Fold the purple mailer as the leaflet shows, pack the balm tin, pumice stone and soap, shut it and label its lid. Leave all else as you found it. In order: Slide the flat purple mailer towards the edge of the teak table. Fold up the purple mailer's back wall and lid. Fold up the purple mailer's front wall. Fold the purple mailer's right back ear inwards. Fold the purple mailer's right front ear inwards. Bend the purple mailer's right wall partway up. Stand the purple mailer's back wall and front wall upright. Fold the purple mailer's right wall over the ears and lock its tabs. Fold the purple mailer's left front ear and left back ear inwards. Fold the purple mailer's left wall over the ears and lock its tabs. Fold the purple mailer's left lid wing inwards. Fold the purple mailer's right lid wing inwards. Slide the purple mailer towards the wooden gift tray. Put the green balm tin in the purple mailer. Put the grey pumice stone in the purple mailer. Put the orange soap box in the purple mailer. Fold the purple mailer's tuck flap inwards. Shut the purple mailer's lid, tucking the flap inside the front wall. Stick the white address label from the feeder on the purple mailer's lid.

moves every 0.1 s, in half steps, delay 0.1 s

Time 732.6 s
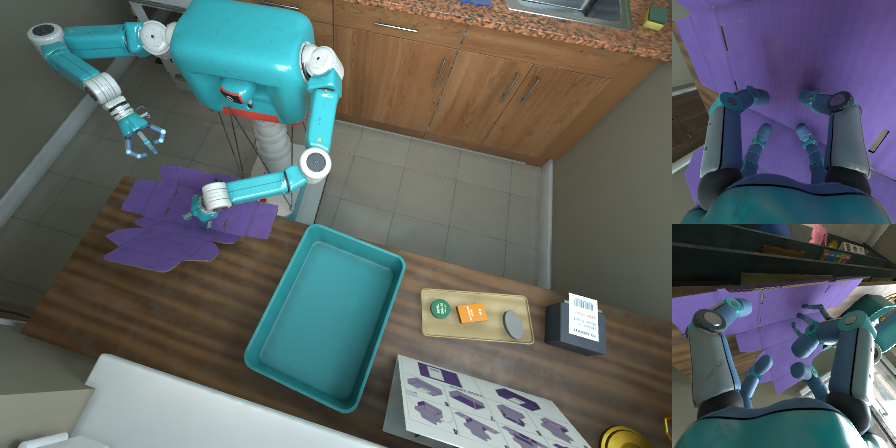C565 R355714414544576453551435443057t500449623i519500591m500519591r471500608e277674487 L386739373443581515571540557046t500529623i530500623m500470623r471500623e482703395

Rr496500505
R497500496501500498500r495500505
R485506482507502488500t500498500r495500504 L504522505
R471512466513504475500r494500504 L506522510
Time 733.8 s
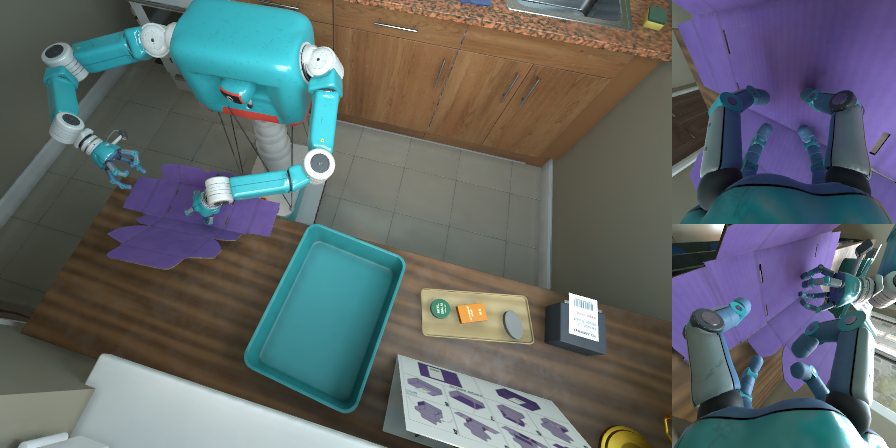C565 R340720395573558464513436425059t500448623i519500591m500519591r452500622e278688484 L387739376442581513571542557048t500532623i530500623m500470623r466500624e485704395

R477540426506500472500 Lr487500502
R489548421501498478500 Lt500503501r488500502
R512548432499498486500 Lr489500502
R532540447498500492500 Lt500502501r490500503
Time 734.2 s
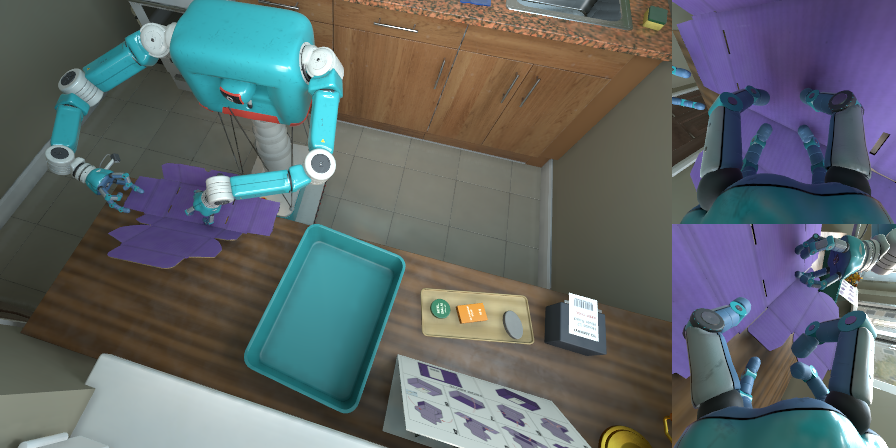C565 R337729379584543467502437422059t500448623i519500591m500519591r447500623e285702471 L387739377442581513571542556048t500532623i530500623m500470623r466500623e485704395

R546528466497500496500 L503524506
R552518480 L503524504t500502501r491500503
R534508491 L503524504t500501501r492500503
R513502498 L503524504
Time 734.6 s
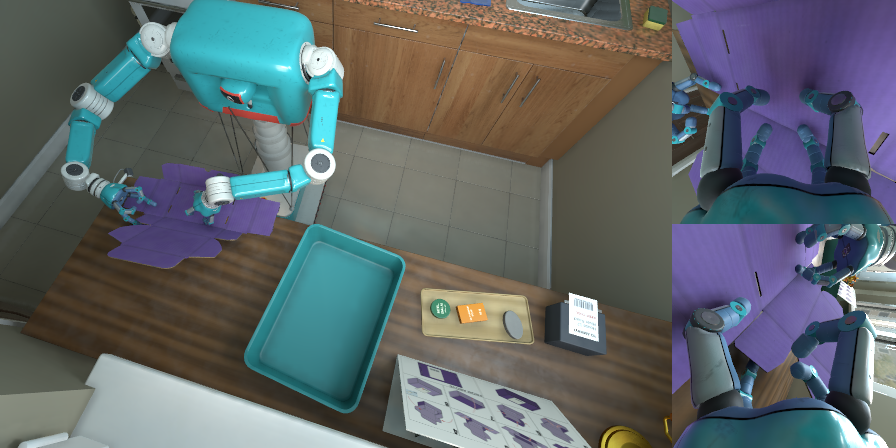C565 R347735373585541467500436423059t500448623i519500591m500519591r447500623e292709462 L387739376443581513571541557047t500531624i530500623m500470623r468500624e485704395

Lr492500502
hold
Lt500502500
Lt500501500r492500503
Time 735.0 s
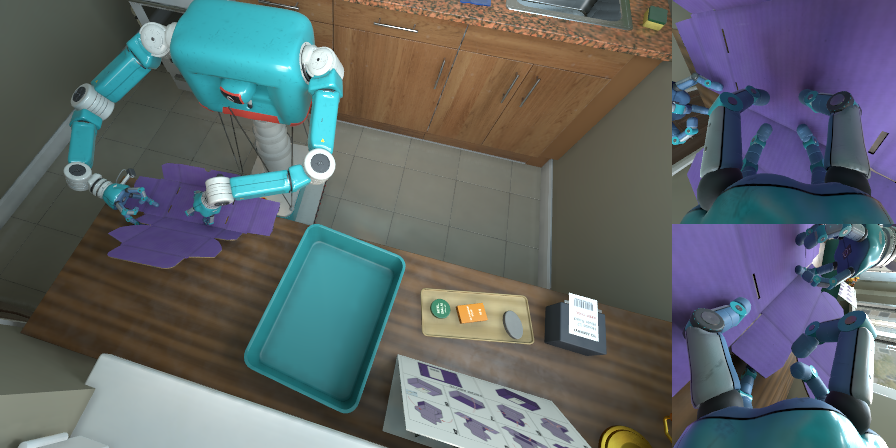C565 R347735373585541466500436423059t500448623i519500591m500519591r447500623e292709462 L387739376443581514571541557047t500530624i530500623m500470623r468500623e485704395

R503488511503498504500 Lr493500503
R510470531504492509500e481468510
R523460542504484514500e478456506
R533462543506480519500
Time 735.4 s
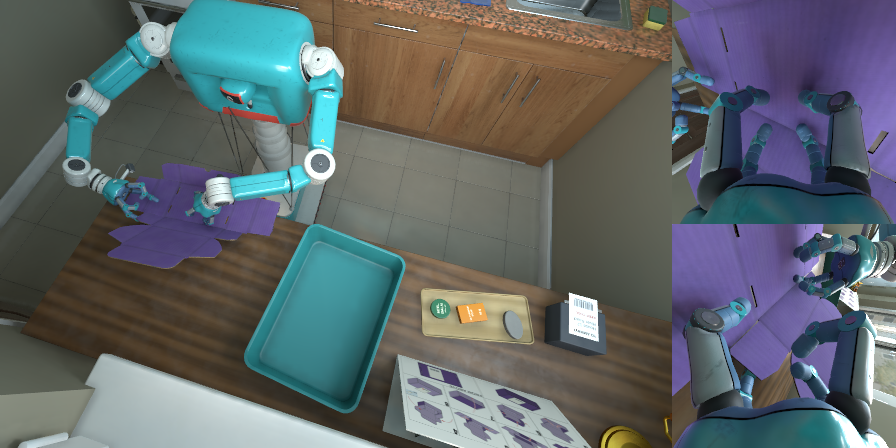C565 R349732377584545470506438422059t500448623i519500591m500519591r446500623e290706463 L387739376443581513571541557046t500530623i530500623m500470623r470500623e485704395

R547472535506482522500r503500499
R557480525506486522500r507500499
R562492511506490519500r509500499 Lr492500502
R565502497505494516500r510500500
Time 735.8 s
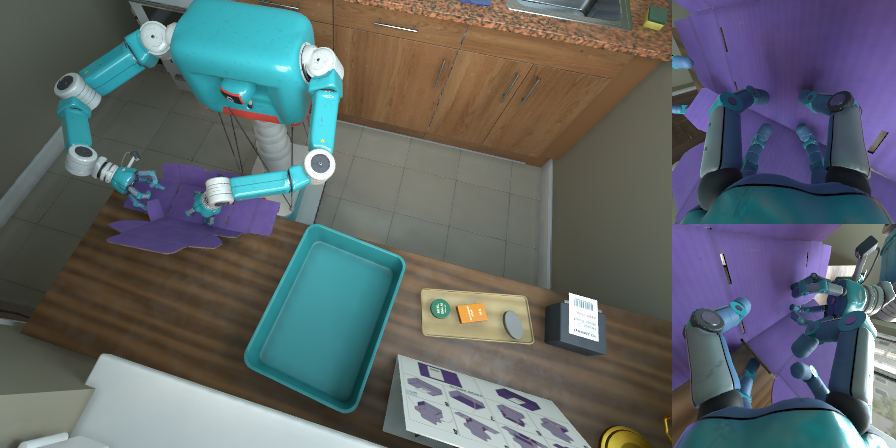C565 R361727384578560483526444421059t500448623i519500591m500519591r447500622e290696459 L387739376443581513571541557046t500529623i530500623m500470623r470500623e485704395

R561512484503498511500r508500501
R552522472r505500502 Lr493500503
R531526473r499500503
R501520489r495500502
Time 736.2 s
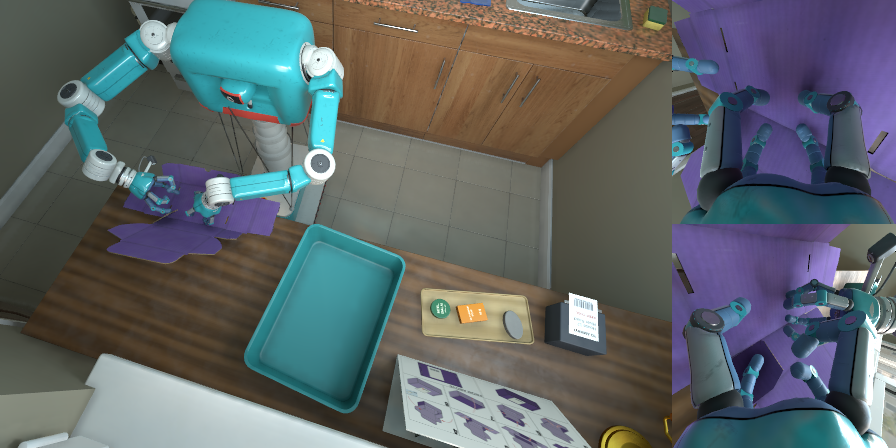C565 R371731380575564485530447421059t500448623i519500591m500519591r454500623e295697452 L387739376443581513571541557046t500529623i530500623m500470623r470500623e485704395

R468508517r489500500
R437494545500504500500r484500498e452484558
R417484559500510500500r483500496 Lt500503501
R407486561500516500500r493500497
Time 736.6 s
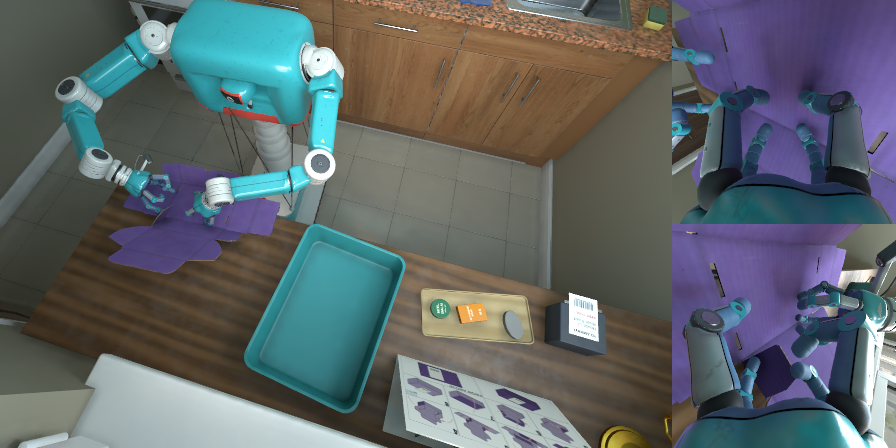C565 R362732385575564483528447420059t500448623i519500591m500519591r443500624e291697457 L387739376443581513571541557046t500529623i530500623m500470623r470500623e485704395

R411492563500522500500r504500499
R422496571501526498500r509500501
R455504573501524498500r508500501
R498514565500518500500r505500501
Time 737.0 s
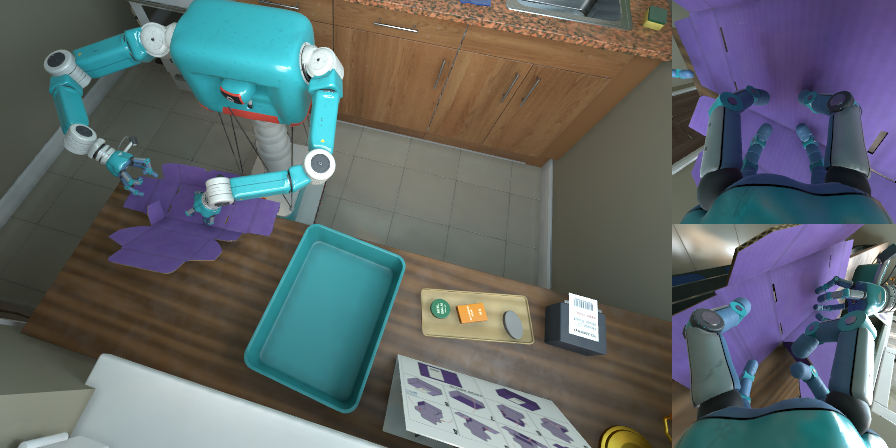C565 R344730399571564471514447416059t500448623i519500591m500519591r443500622e280691479 L387739376443581513571541557046t500529623i530500623m500470623r470500623e485704395

R532520541500512500500e493484530
R547520510e502500488
R537506479500506500500e507508467
R511486456500512500500 Le499504502
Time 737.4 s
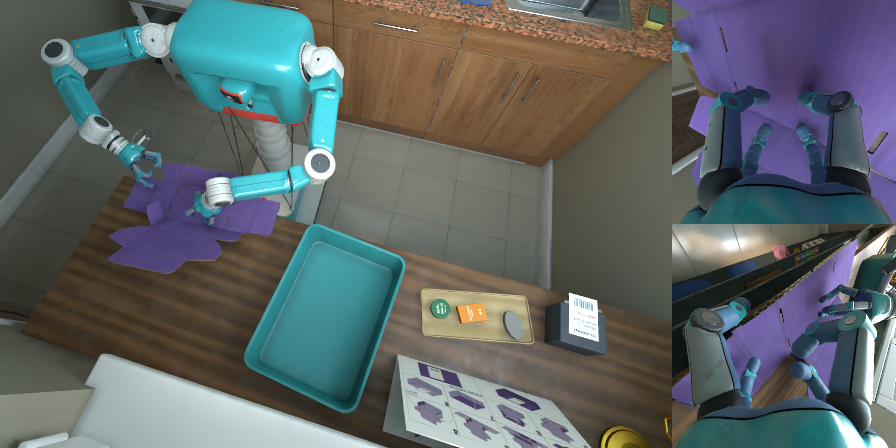C565 R352734405568564464506447416059t500448623i519500591m500519591r447500623e278688484 L387739376443581513571541557046t500529623i530500623m500470623r470500623e485704395

R499470443500518500500
R510470437500522500500t500500501
R531476444500518500500t500502501
R553484458500510500500t500504502
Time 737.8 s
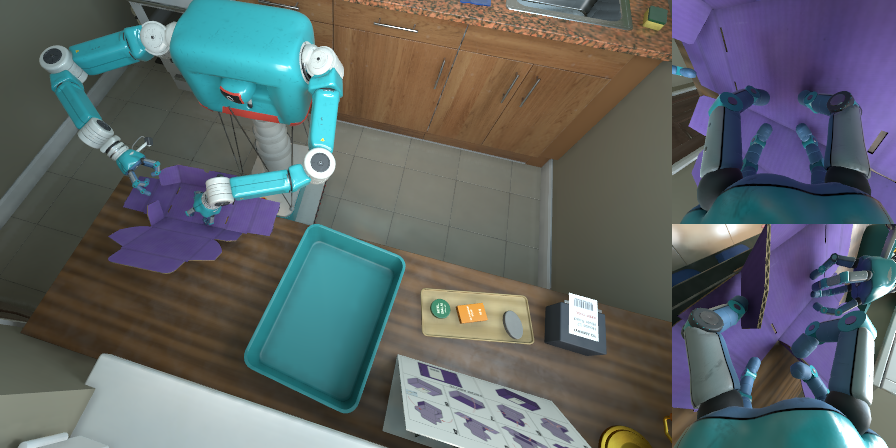C565 R353729394563564457496447415061t500445623i519500591m500519591r447500623e279687478 L387739376443581513571541557046t500529623i530500623m500470623r470500623e485703395

R564494478500500500500
R568504496500490500500t500505501 Lt500504501
R564514512498482499500t500502500 Lr493500502
R555524524498476499500t500499499
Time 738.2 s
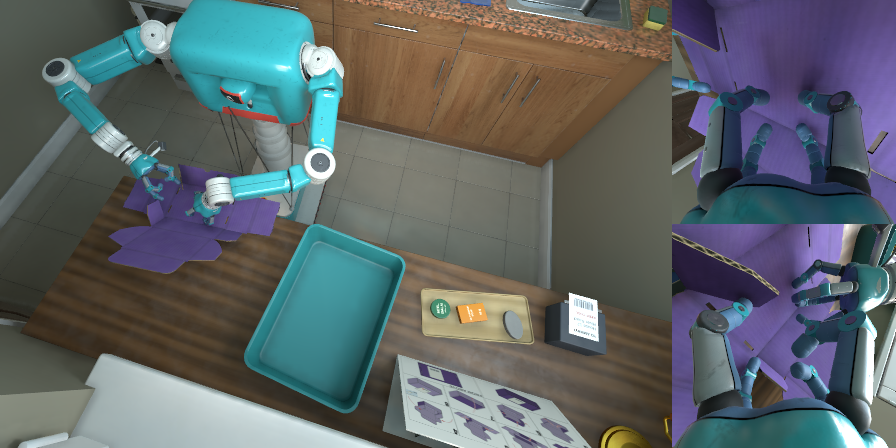C565 R369729391565564460500447415056t500450624i519500591m500519591r447500623e285690466 L387739376443581513571541557046t500529623i530500623m500470623r470500623e485703395

R515520518500484500500t500494498
R452502496502502501500t500490497
R408490493501514503500t500489497
R394490510503518506500
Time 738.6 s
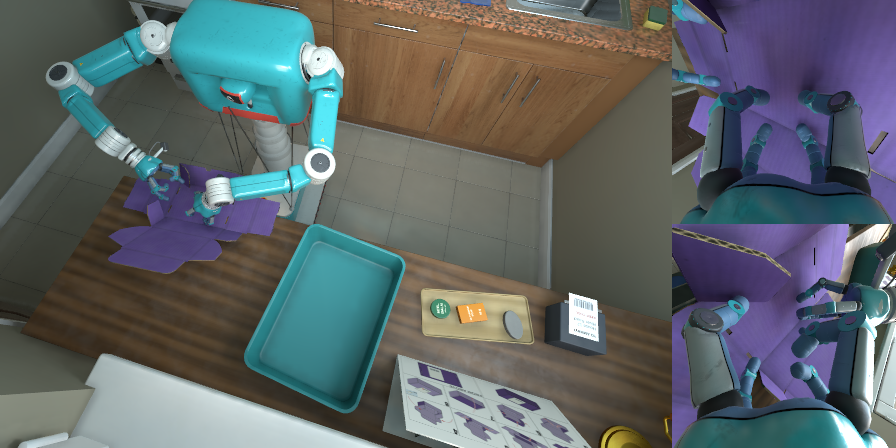C565 R365731392566564462503447415063t500443622i519500591m500519591r447500623e284692467 L387739376443581513571541557046t500529623i530500623m500470623r470500623e485703395

R405492528502510513500t500502501 Lt500504502
R425494541494498519500t500507502e477456563
R448498545487488525500e484460555
R466500541482480524500t500505501e487470548
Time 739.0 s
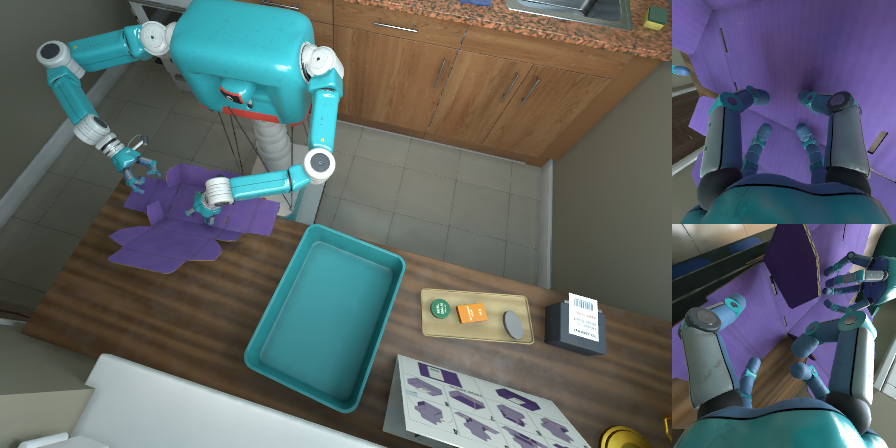C565 R346730398557570458506445417063t500444622i519500591m500519591r447500623e278684480 L387739376443581514571541557045t500529623i530500623m500470623r470500623e485703395

R480502537481476522500e492476535
R484502533480476521500e494478531
R488500530480476521500e496482532 Le499518502
R488498530480476521500
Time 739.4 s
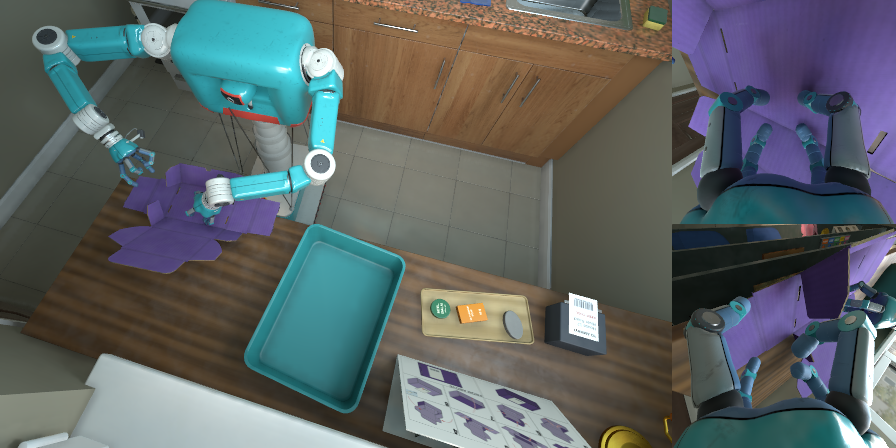C565 R341731407552573456532436430059t500447623i519500591m500519591r447500623e276677491 L387739376443581514571540557045t500529623i530500623m500470623r470500623e485704394

R489500533480476521500 Lt500505501
R489502533480476521500 Lr493500503
R489502524485482515500 Lt500506501
R494500511493490508500
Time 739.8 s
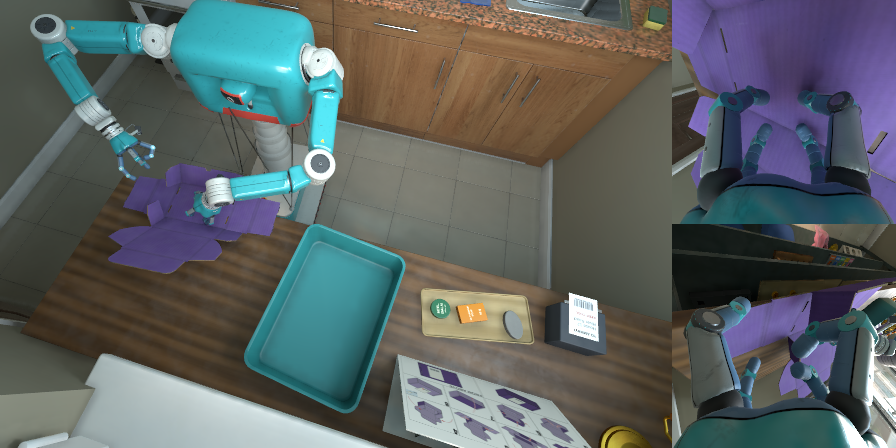C565 R339732413549574454551433447059t500447623i519500591m500519591r447500623e276673497 L387739376443581514571541557045t500529623i530500623m500470623r470500623e485704395

hold
Lt500506502
hold
R496516498
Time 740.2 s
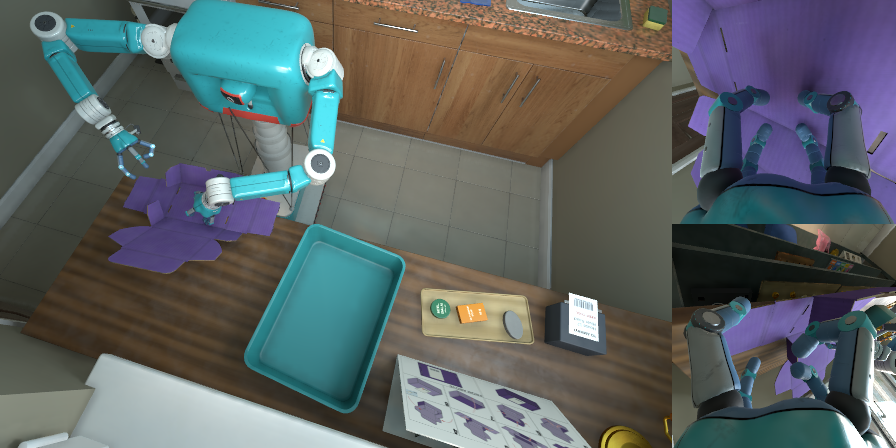C565 R339732413549574454553433448059t500447623i519500591m500519591r447500623e276673498 L387739376443581513571541557045t500529623i530500623m500470623r471500623e485704395

R491550495 Lr492500503
R488560480
R486542458
R488502452498500499500
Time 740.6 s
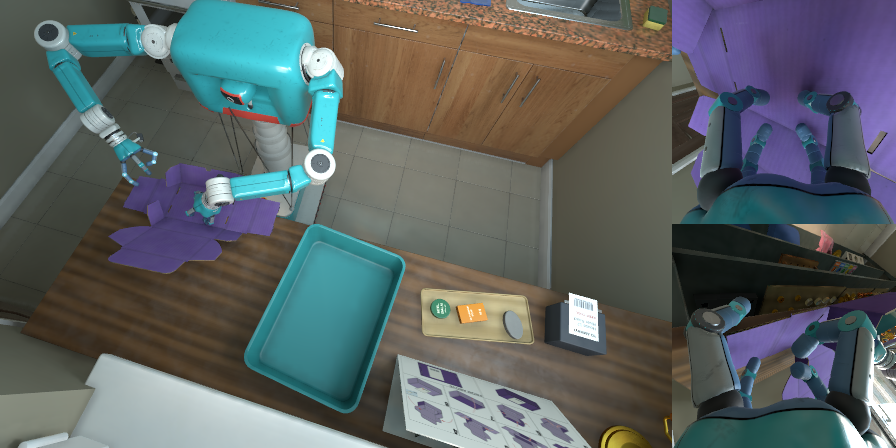C565 R337741410549574454553433448059t500447623i519500591m500519591r447500623e276678495 L387739376443581513571541557045t500529623i530500623m500470623r471500623e485704395

R493462467
R501434482
R507424488 Lt500507501
R516422491t500502500
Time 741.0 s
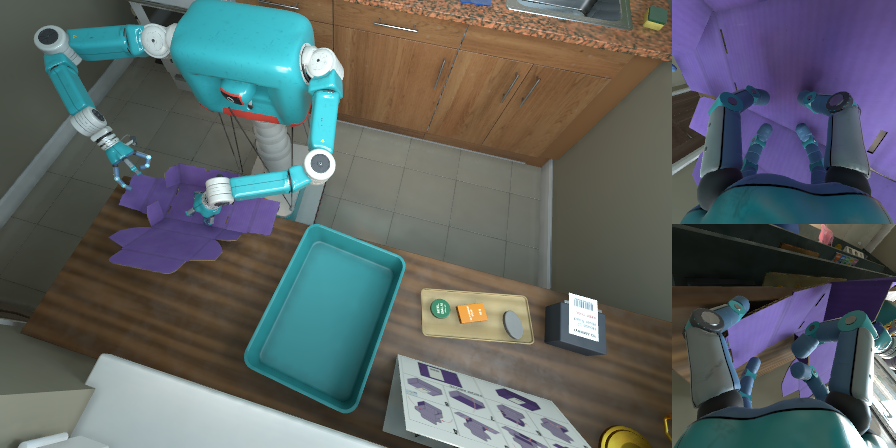C565 R336731404549574454553432448060t500446623i519500591m500519591r447500623e276678491 L387739376443581513571541557045t500529623i530500623m500470623r470500623e485704395

R525424491500500500500t500504501 Lr492500502
R534426491
R542430489e506484469
R551440487t500502501e509486459 Le499504506
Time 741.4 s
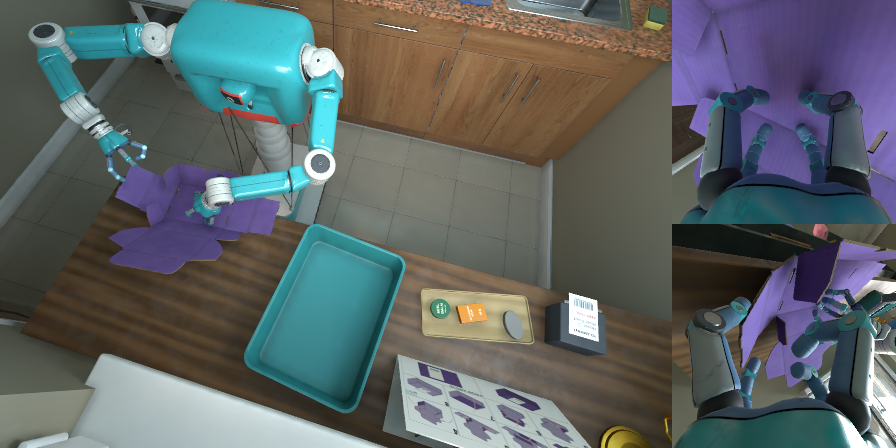C565 R343716402549574454552433448058t500448624i519500591m500519591r447500623e277674487 L387739376443581513571541557046t500529623i530500623m500470623r470500623e485704395

R558448486t500499500 Lt500507502
R567460486t500497499
R570466484t500496499
R572474485t500496498
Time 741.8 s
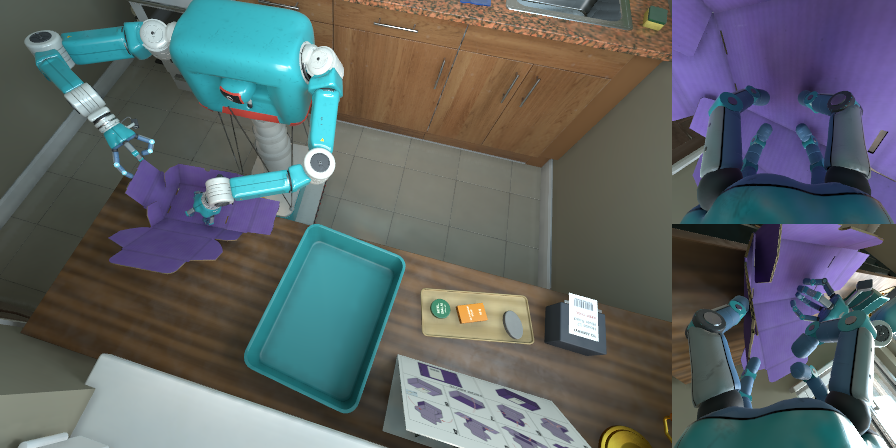C565 R357707398549574454553433448062t500444623i519500591m500519591r447500623e280673475 L387739376443581513571541557046t500529623i530500623m500470623r470500623e485703395

R574484486t500498499 Lr492500503
R549488490t500502500
R502488501t500506501
R457472508t500510502
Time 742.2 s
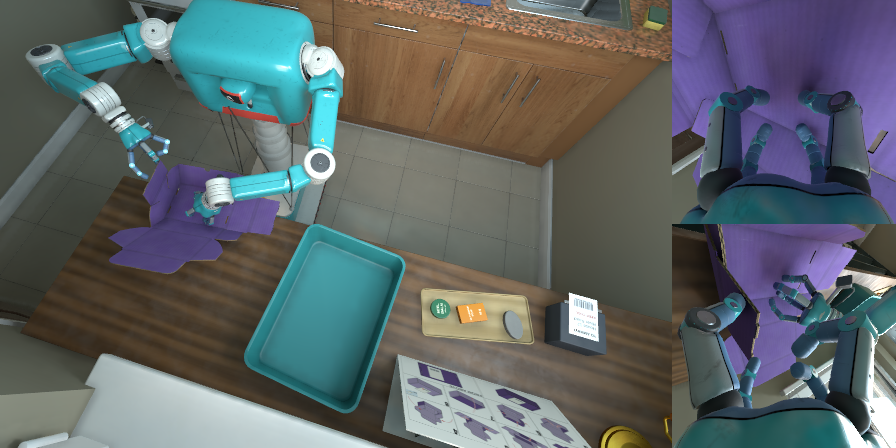C565 R366704397549574454553433448063t500443622i519500591m500519591r447500623e284674466 L387739376443581513571541557046t500529623i530500623m500470623r470500623e485703395

R431452514t500511502
R438450514t500509502
R468472508t500503501
Rt500496499
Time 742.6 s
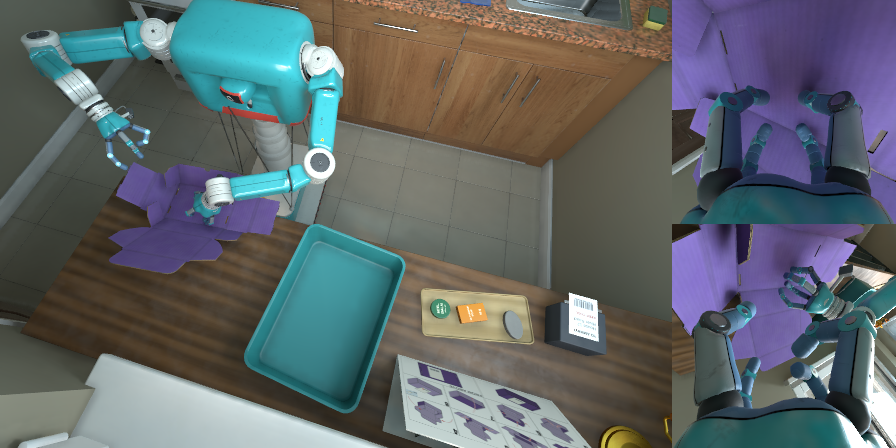C565 R355696399549574454553433448052t500454625i519500591m500519591r447500623e281670475 L387739376443581513571541557046t500529623i530500623m500470623r470500623e485703395

Rt500494499
Rt500494499
Ri501500503m500501503r499500500
Rt500493501i508500518m500508518r494500501
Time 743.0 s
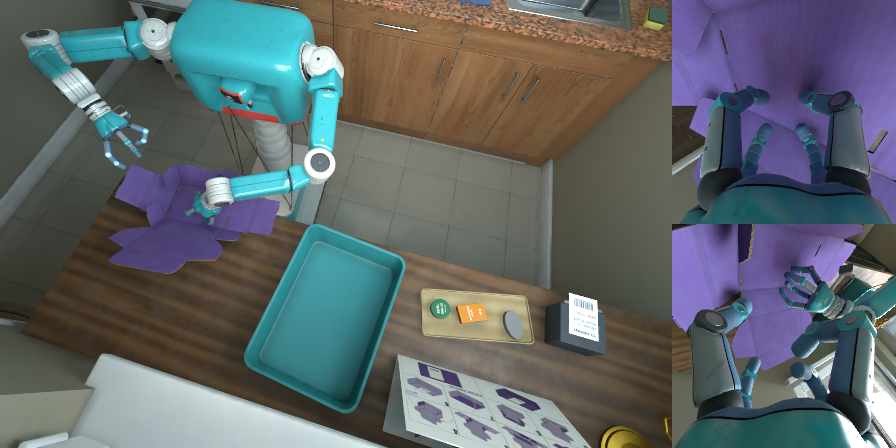C565 R355696399550574454553433448058t500448624i519500591m500519591r447500623e280669476 L387739376443581513571541557046t500529623i530500623m500470623r470500623e485703395

Rt500486501i529500531m500528531r487500501 Lt500507503
Rt500485500i543500529m500542529r483500500 Lr491500503
Rt500487499i545500515m500545515r486500499
Rt500492498i530500503 Lt500507502
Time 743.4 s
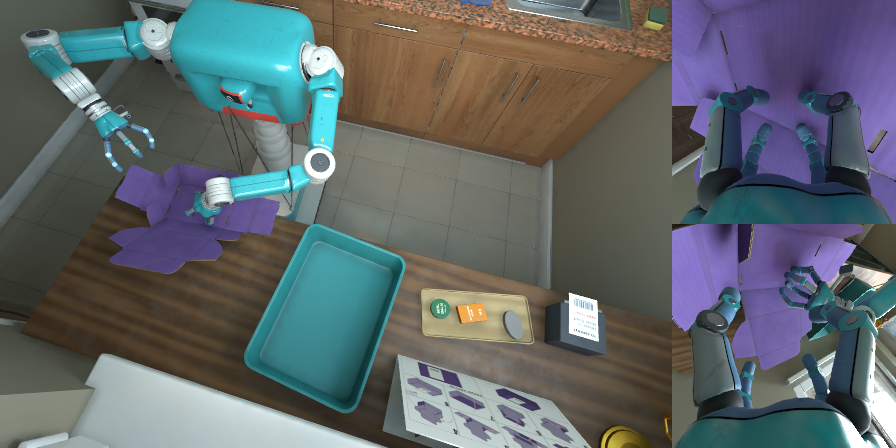C565 R355696399550574454553433448113t500432624i558500625m500557625r430500624e280669476 L387739376443581514571541557045t500529623i530500623m500470623r470500624e485703395

Rt500495499m500515499
Ri505500499m500506499
Rt500499500
Rt500502500i499500499m500499499r502500500 Lr491500502
R511504492510502503500t500513500i491500500m500490500r511500500 L508496511503498495500t500507501
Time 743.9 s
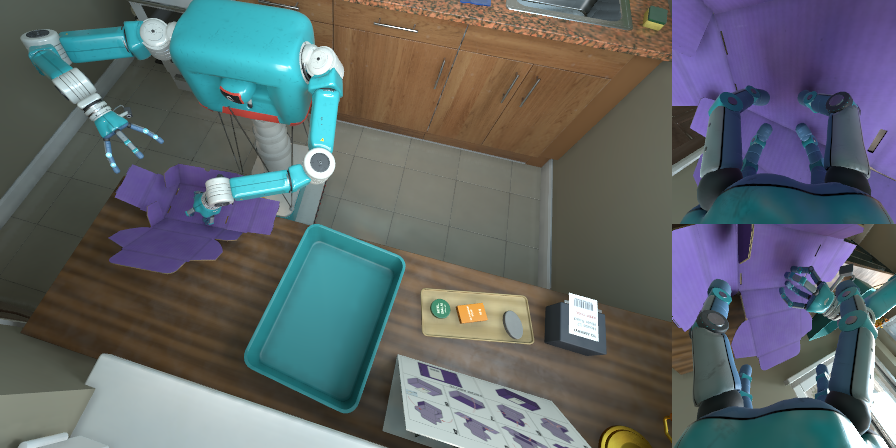C565 R355696399550574454553433448126t500427623i572500623m500573623r427500623e280669476 L387739376443581514571541557045t500529624i530500623m500470623r470500624e485703395

R527510480522504505500i488500500m500488500r513500500 L519462515503498490500
R539512474530506507500t500511500i488500500m500489500r512500500 L527430513500496491500t500504500
R543512476532506508500t500507500i489500500m500490500r511500500 L529414509500496491500t500497499r503500499
R540514476531506510500t500505500i489500500m500490500r512500500 L538426505506492494500t500495499r507500498
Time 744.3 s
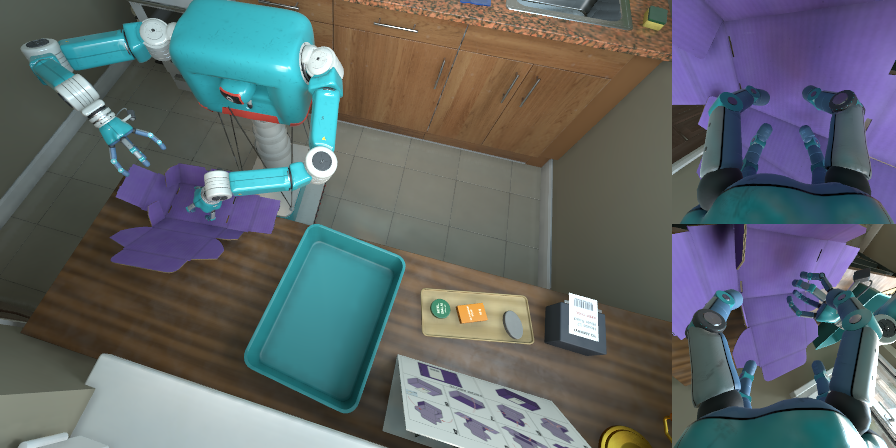C565 R360698395546581464553442438109t500440623i561500624m500561624r440500623e285670464 L390732378447584514572536559052t500535624i530500623m500470623r463500625e487699393

R541518475531506510500t500505500i489500500m500489500r511500500 L552442497513488501500t500495499r507500498
R544522474532508508500t500505500i496500500m500491500r504500500 L561466488519484503500
R545528477530508507500t500507500i496500500m500496500r504500500e558494436 L560484483521482507500r502500499
R542546477526508507500i499500500m500500499r501500500 L557496483523482508500
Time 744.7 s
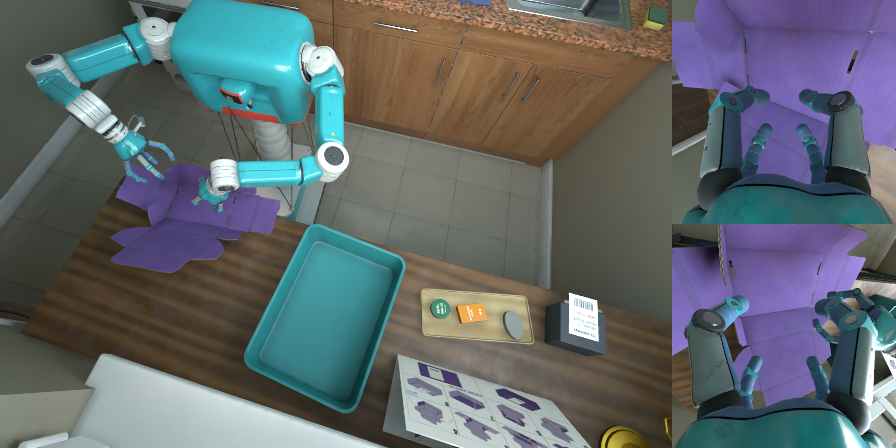C565 R370704389538591485553465423089t500447624i549500624m500549624r451500623e299669445 L402720377446582517566529569047t500530623i530500623m500470623r469500623e498695393

R539566478522506505500t500508500i481500498m500483498r519500498 L558498482522484510500r501500500
R532582483512506502500t500501500i498500500m500498500r502500500 L558496482522484510500e554512514
R523590492504506502500t500500499i497500500m500496500r503500500 L555498482522482510500
R521590495500506500500t500500499i507500500m500506500r493500500 L555496482522482510500
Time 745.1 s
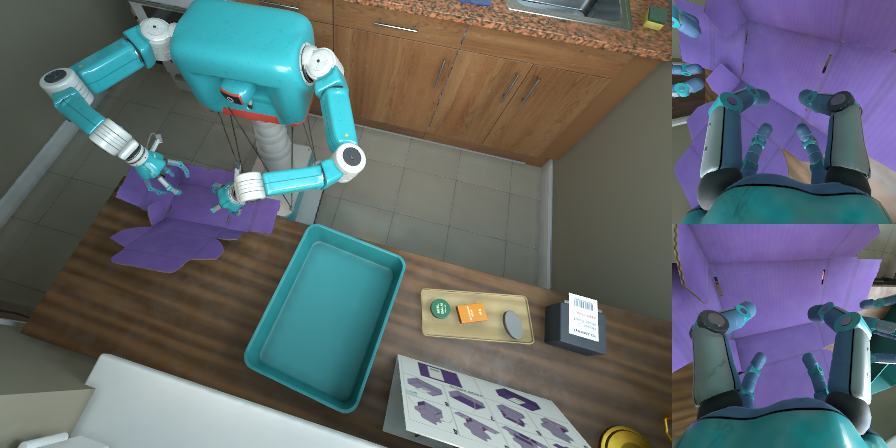C565 R377717386534594496551478417074t500454624i540500623m500541623r461500623e306674438 L413719373439576522556522580046t500530623i530500623m500470623r470500623e507698395

R521590495t500501500m500504500r495500500 L557498483522484510500
R514574496498502499500 L558498482522484510500
R504554500 L557498483522482510500
R501540503 L557496483523482508500
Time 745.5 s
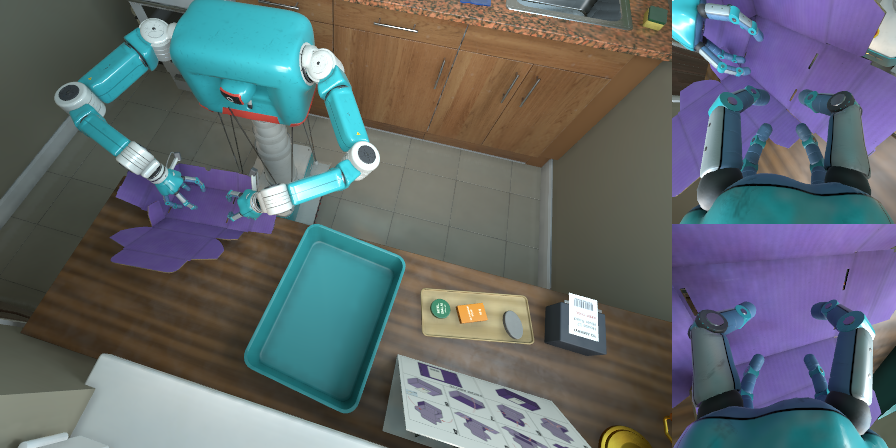C565 R381737385534594495548478415079t500453623i546500623m500546623r454500623e309686436 L427719368429566526543510590046t500530623i530500623m500470623r470500623e520702400

R499538502 L555498482523482508500
R499524502 L539498487517488507500
R501518503 L518498496
R501518503503500499500r498500501
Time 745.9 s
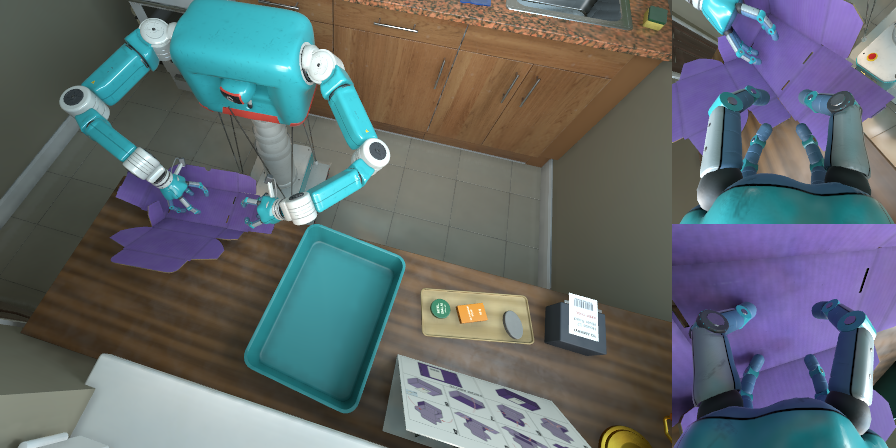C565 R381741385534594494548477415079t500454623i546500623m500546623r455500622e309687437 L436718366423558527533500595046t500530623i530500623m500470623r470500623e525703403

hold
Rr497500502 L498498499
Lt500506502i507500502m500493502r493500502
Rt500499500r496500502 Lt500530503i530500503m500470503r470500503
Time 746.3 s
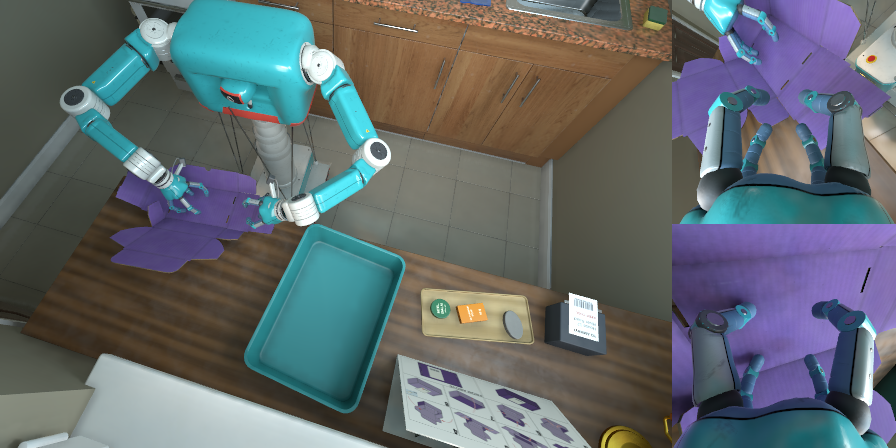C565 R381742384533594494548478415080t500454623i546500623m500546623r455500622e309687436 L436718366423558527533499595047t500530623i530500623m500470623r470500623e525703403

Lt500557492i557500492m500443492r443500492
Rr495500502 Lt500561479i564500478m500436478r436500477
Lt500546473i550500472m500450472r451500471
Lt500524479
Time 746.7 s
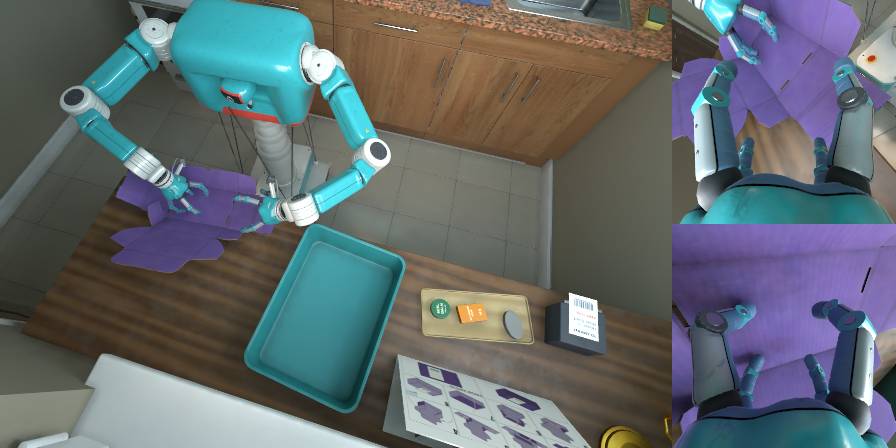C565 R381742384533594494548478415080t500453623i546500623m500546623r455500622e309687436 L436718366423558527533499594126t500589614i587500616m500413616r412500615e525703403

Rr494500502
hold
Rr493500503 Lt500500501i499500501m500502502r499500499
Rt500499501 Lt500497503i489500510m500505505r508500507
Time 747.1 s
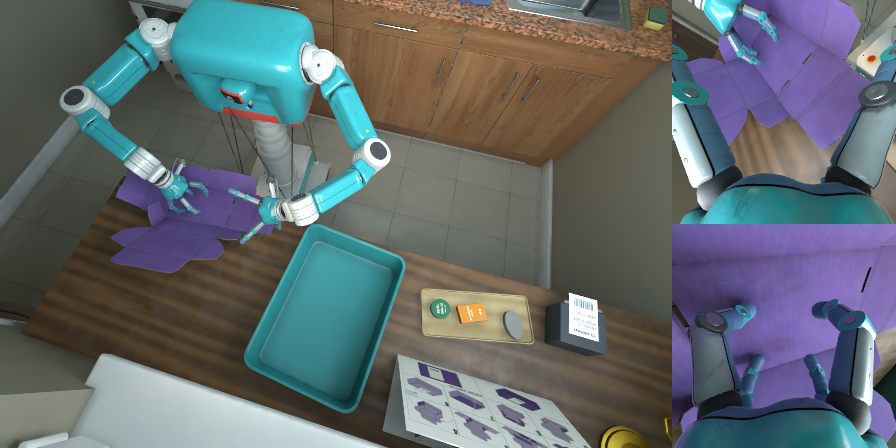C565 R381742384533594494548478415080t500453623i546500623m500546623r455500622e309687436 L436718366423558527533500594126t500604600i603500601m500396600r399500603e525703403

Li483500515m500504504r517500514
Rr491500502 Lt500496503i485500513m500501501
Li481500513r519500513
Rr490500501 Li480500511r520500511
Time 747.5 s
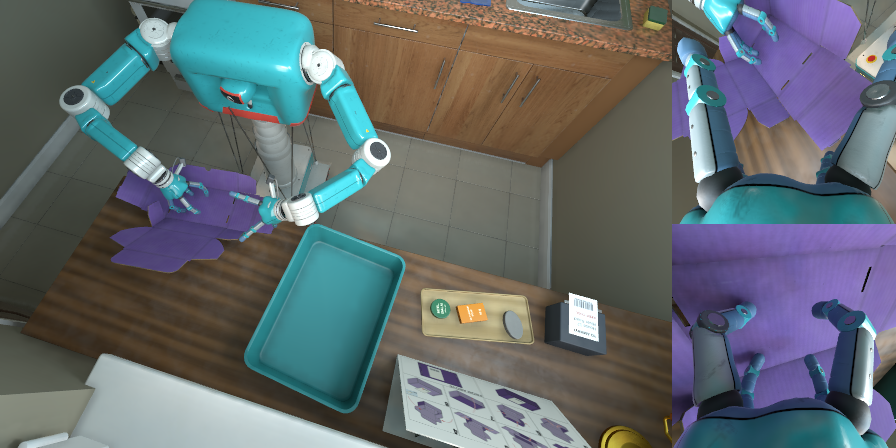C565 R381741384533594493548477415080t500453624i546500623m500546623r456500623e309687436 L436718366423558527533500594126t500600604i588500616m500403608r414500616e525703403

Rt500499500 Li480500509
Rr489500501 Li485500506r511500504
Li490500503
Rr488500501 Li490500502
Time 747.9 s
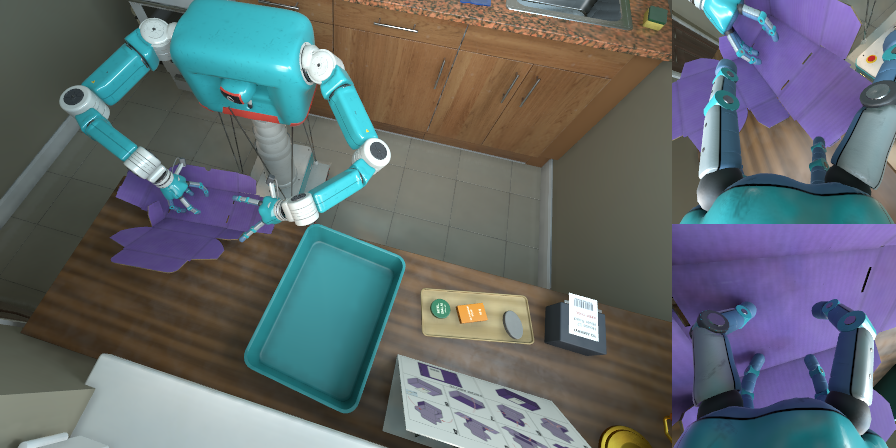C565 R381741384533594493548477415080t500454623i546500623m500546623r456500623e309687436 L436718366423558527533500594126t500598605i566500627m500402607r434500627e525703403

Li490500502r497500499
Rr487500501 Li491500501
Rr487500500 Li492500500
Rr486500500 Li493500500r498500499
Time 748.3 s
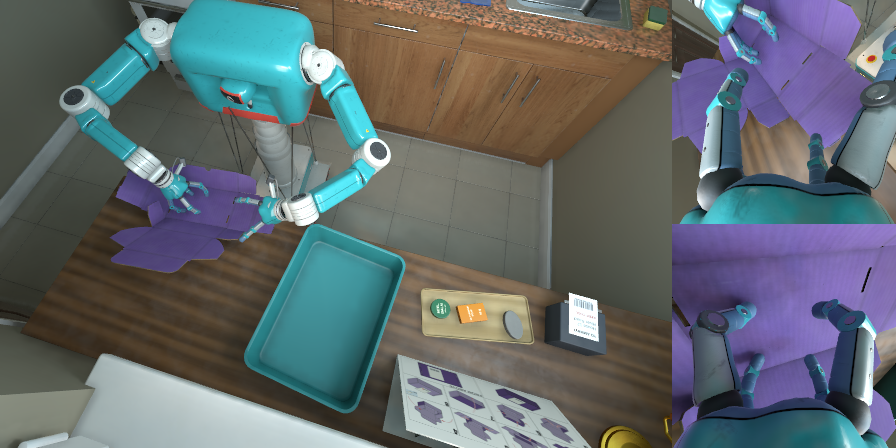C565 R381741384532594493548477415080t500454623i546500623m500546623r456500623e309687436 L436718366423558527533500594126t500598605i556500629m500402607r437500628e525703403

Li493500499
Li493500499r499500499
Rt500498500r485500500 L499500497i493500499r496500499
Li493500498
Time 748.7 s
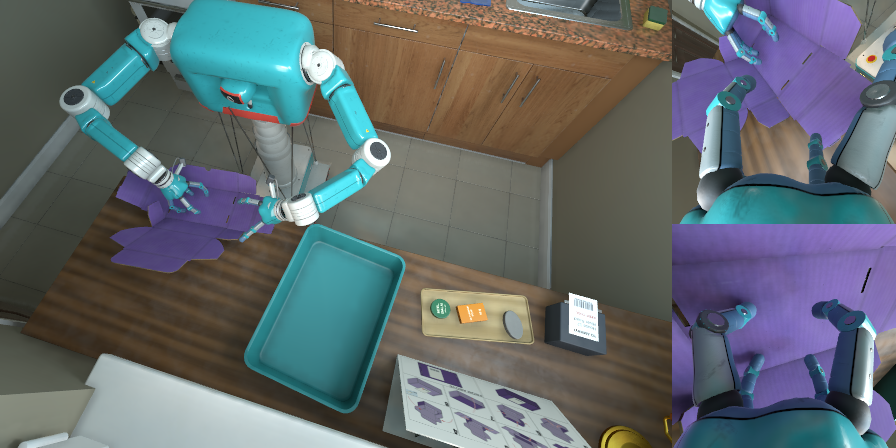C565 R381741384533594494548478415080t500454623i546500623m500546623r455500623e309687436 L436718366423558527533500594126t500598605i547500628m500402607r439500629e525703403

Rr484500500 Li493500498
Li493500498r497500499
Li493500497r499500499
Rt500499500r484500500 L497502496i493500497
